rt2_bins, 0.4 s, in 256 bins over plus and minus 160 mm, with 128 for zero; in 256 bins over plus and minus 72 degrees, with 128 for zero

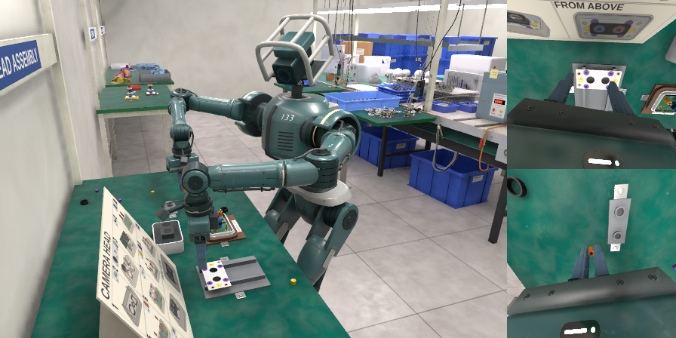R 397 -190 868, 0 -1 -100, 99 -15 0, 10. L 579 276 895, -2 2 -100, -48 -88 -1, 63. Base. Camera 951 1004 1434, -55 -75 -36, -81 59 0

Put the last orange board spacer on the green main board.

0 129 204 134 128 128 128 236 128 128 128 128 128 128 108 128 128 128
